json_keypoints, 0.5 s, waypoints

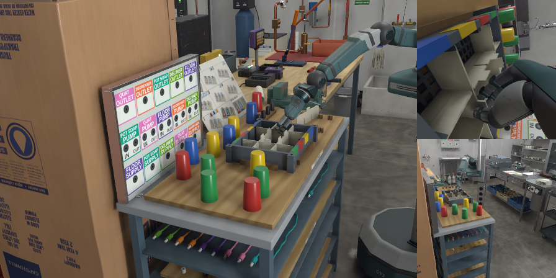R 166 807 86, 48 31 -82, -49 87 4, 5, tips 15 36 124, 24 55 125, 6 56 125. Base. Camera -1027 1886 689, 79 -49 -37, -54 -84 -5
{"arm": {"points": [107.9, 770.3, 184.4, 171.7, 796.6, 85.4, 159.4, 818.3, 86.3], "thumb": [14.9, 36.0, 123.9], "index": [24.1, 55.3, 125.3], "middle": [5.5, 56.5, 124.8]}, "base": [0.0, 0.0, 0.000]}

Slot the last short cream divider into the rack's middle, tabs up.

{"arm": {"points": [108.1, 770.5, 198.9, 173.3, 794.3, 99.8, 158.0, 821.3, 101.0], "thumb": [15.0, 33.3, 124.0], "index": [24.1, 60.3, 125.2], "middle": [6.6, 59.8, 124.9]}}
